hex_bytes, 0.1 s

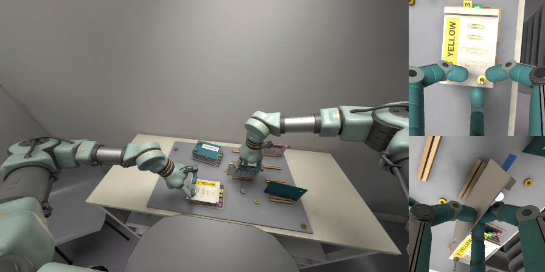R 182 509 354, 0 100 -1, -14 -1 -99, 0, tips 0 -9 132, 6 5 132, -5 5 132. L -50 531 276, 51 86 1, 37 -20 -91, 25, tips 0 21 132, 18 -10 133, -18 -10 133. Base. Camera 626, 0 67 75, 100 0 0

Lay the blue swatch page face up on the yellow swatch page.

79984C7B371C7F67E8E2D8008008008008008008008008008418047D97748B97D5D31800800800800800800800800800800800800
